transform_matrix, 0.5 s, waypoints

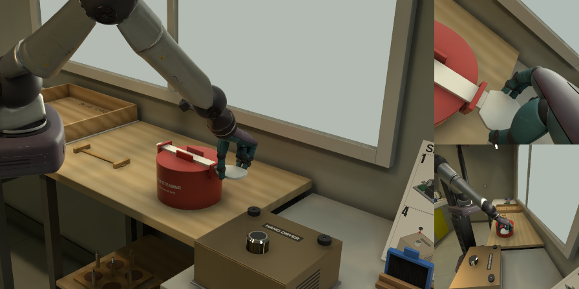R 555 -41 121, -1 2 -100, 86 51 0, 58, tips 15 7 125, 24 79 125, 6 79 125, -10 43 56, -22 41 51. Base. Camera 88 -1333 735, 29 88 -37, 95 -30 2
matrix: -0.512 0.859 -0.011 0.555 0.859 0.512 0.020 -0.041 0.023 0.001 -1.000 0.121; gripper: 0.058; thumb: 0.015 0.007 0.125; index: 0.024 0.079 0.125; middle: 0.006 0.079 0.125; ring: -0.010 0.043 0.056; little: -0.022 0.041 0.051
base: 0.000 0.000 0.000

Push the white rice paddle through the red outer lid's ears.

matrix: -0.510 0.860 -0.011 0.552 0.860 0.510 0.021 -0.036 0.024 0.002 -1.000 0.121; gripper: 0.053; thumb: 0.014 0.006 0.125; index: 0.024 0.080 0.125; middle: 0.006 0.080 0.125; ring: -0.010 0.042 0.056; little: -0.021 0.041 0.050
